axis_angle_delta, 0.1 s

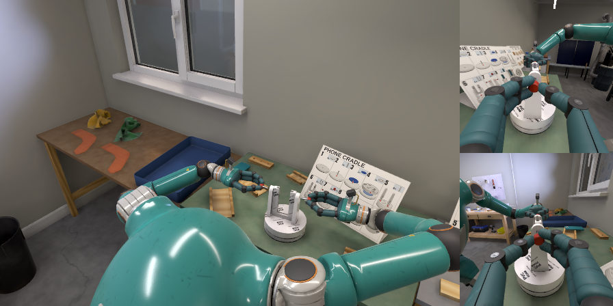R 517 -88 162, -16 99 -1, 99 16 0, 5, tips 0 -11 145, 12 12 146, -12 12 146. L 487 101 163, 14 -99 -1, -99 -14 1, 5, tips 0 10 145, 12 -11 146, -12 -13 146. Base. Camera -294 -351 855, 69 51 -52, 59 -81 -2

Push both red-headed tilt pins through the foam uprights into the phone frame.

right position: -0.1 0.6 0.0; rotation: -0.42 -0.38 -0.83 0.7; gripper: 0.0; thumb: 0.0 3.1 -2.0; index: 0.0 -2.4 -1.2; middle: 0.0 -2.6 -1.4
left position: 0.1 -0.6 0.0; rotation: -0.07 -0.70 0.72 0.7; gripper: 0.0; thumb: 0.0 -3.0 -1.9; index: 0.0 2.4 -1.2; middle: 0.0 2.6 -1.3
base: 0.0 0.0 0.0
